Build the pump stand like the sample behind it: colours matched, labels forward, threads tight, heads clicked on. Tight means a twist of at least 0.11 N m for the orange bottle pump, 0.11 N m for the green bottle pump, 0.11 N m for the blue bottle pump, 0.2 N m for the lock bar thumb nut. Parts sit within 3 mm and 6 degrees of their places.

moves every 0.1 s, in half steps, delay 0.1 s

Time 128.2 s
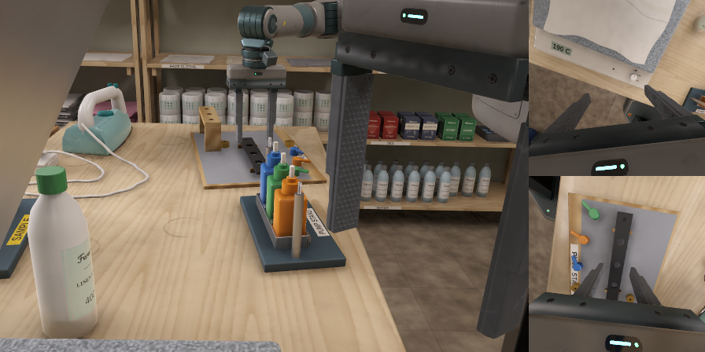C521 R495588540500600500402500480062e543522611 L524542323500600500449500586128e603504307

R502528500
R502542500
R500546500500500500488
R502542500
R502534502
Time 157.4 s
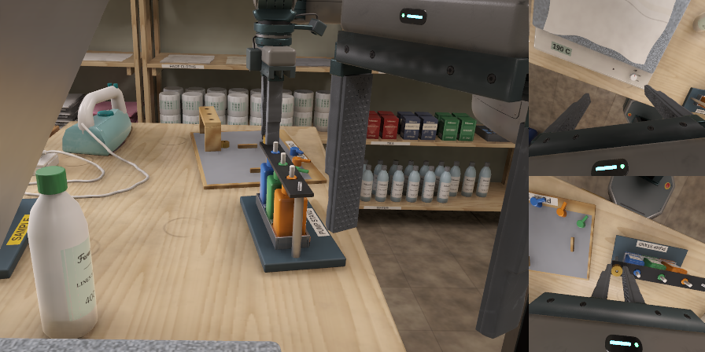C521 R503569478500600500514500401025e513509562 L524542323500600500449500586128e603504307

R504498501498642500500
R504498501498642500500
R504498501498642500500
R504498501498642500500e498496498
R502498500498642500500
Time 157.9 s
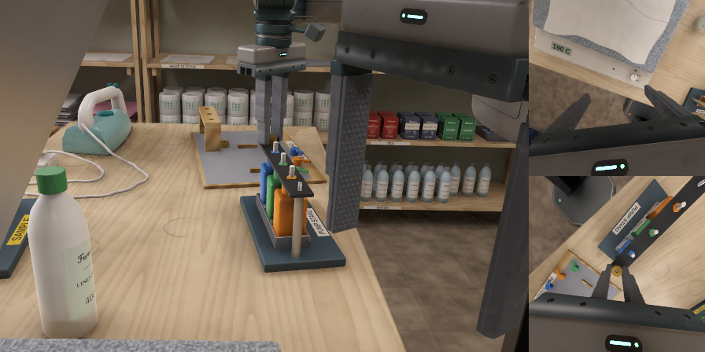C521 R503569478500600500416500446025e513509562 L524542323500600500449500586128e603504307

R502498500498642500500
R502498500498644500500
R502498500498642500500
R502498500498642500500
R502498500498642500500
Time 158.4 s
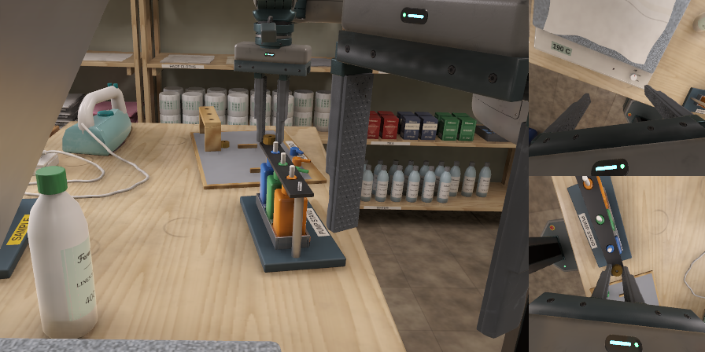C521 R504569478500600500407500536025e513509562 L524542323500600500449500586128e603504307

R502498500500642500500e500494500
R502498500500642500500
R502498500500642500500
R502498500500642500500
R502498500500642500500
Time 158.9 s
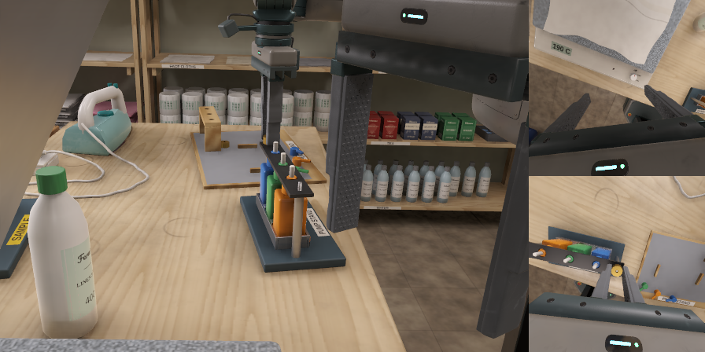C521 R504569478500600500484500599025e513508562 L524542323500600500449500586128e603504307

R502498500500640500500
R502498500500642500500
R502498500500644500500
R502498500500634500500
R502498500500612500500
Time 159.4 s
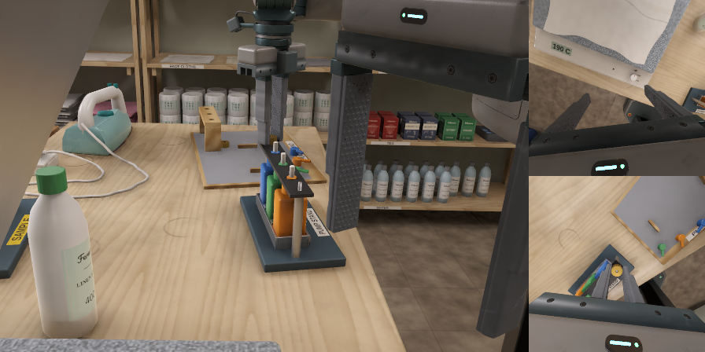C521 R504569478500600500583500556025e513507562 L524542323500600500449500586128e603504307

R502498500500578500500
R502498500500544500500
hold
hold
hold
